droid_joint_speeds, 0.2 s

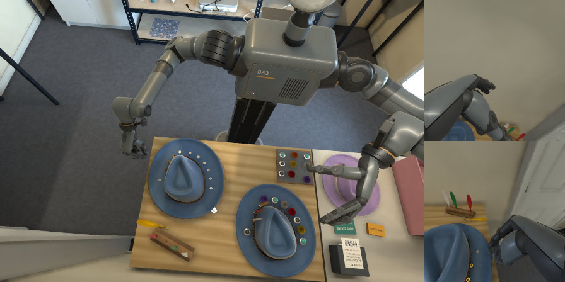R joints -38 39 30 125 63 -64 29, 354 -478 1060, 6 46 -88, 88 -45 -17, 0, tips 16 40 123, 24 51 124, 6 44 68, -13 41 61. L joints 40 73 -6 124 -102 62 -87, 499 75 1443, 20 -83 -52, -96 -27 5, 96, tips 17 13 122, 29 -106 123, 6 -107 125, -18 -107 121. Torso joints 852. Base. Camera 631 -178 1963, -39 -2 -92, -15 99 4

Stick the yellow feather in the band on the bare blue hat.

[0.38, 0.15, -0.29, -0.34, -0.05, 0.08, -0.06, 1.00, 0.000, -0.046, 0.010, 0.005, 0.052, 0.010, 0.000, -0.005, 0.019, 0.000, -0.005, 0.010, 0.03, -0.02, -0.04, -0.02, -0.02, 0.00, 0.00, 0.00, 0.000, 0.000, 0.000, 0.000, 0.000, 0.000, 0.000, 0.000, 0.000, 0.000, 0.000, 0.000, 0.000, 0.000, 0.000, 0.00]
